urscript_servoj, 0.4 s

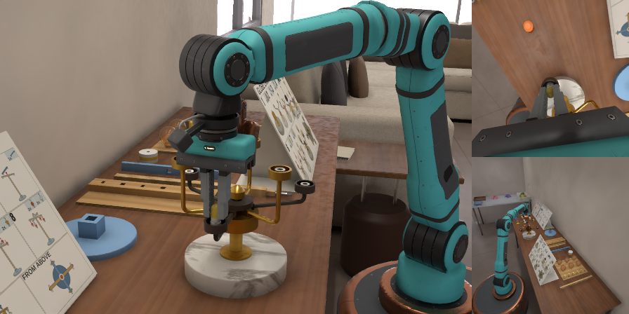R joints -70 19 76 0 85 154, 328 743 181, -1 0 -100, 100 10 -1, 13. Base. Camera -48 1437 537, 42 -85 -32, -89 -45 2
servoj([-1.2229, 0.3303, 1.3216, 0.0069, 1.4843, 2.6954])
rq_move(225)
set_base([0.000, 0.000, 0.0000])

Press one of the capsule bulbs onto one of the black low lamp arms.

servoj([-1.2230, 0.3298, 1.3119, 0.0047, 1.4989, 2.6961])
rq_move(255)
set_base([0.000, 0.000, -0.0002])
